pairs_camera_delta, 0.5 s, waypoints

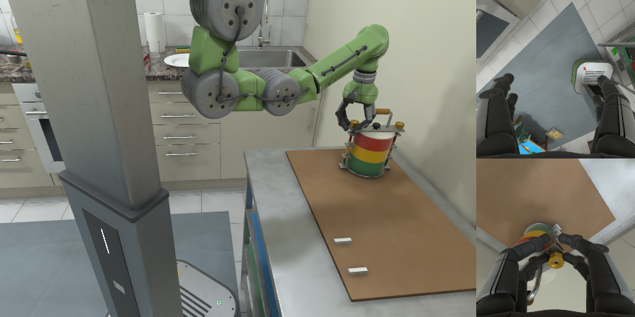R 355 -101 968, 1 81 59, -81 -34 48, 11, tips 19 -15 145, 18 12 144, -18 20 146, -18 -18 146. L -463 -338 1261, -3 83 56, 83 33 -44, 126, tips 18 74 147, 18 -74 147, -18 -74 147, -18 74 147. Base. Camera 629, 3 -83 -56

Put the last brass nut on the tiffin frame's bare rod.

R: position x=+0 y=+1 z=+2 rotation rx=+0.0 ry=-0.5 rz=+0.3 grip=-11 thumb thumb_x=+0 thumb_y=+3 thumb_z=+0 index index_x=+0 index_y=-4 index_z=-1 middle middle_x=+0 middle_y=-11 middle_z=-3 ring ring_x=+0 ring_y=+12 ring_z=-3 | L: position x=+0 y=+0 z=+1 | base forward=+0 left=+0 turn_left=+0.0
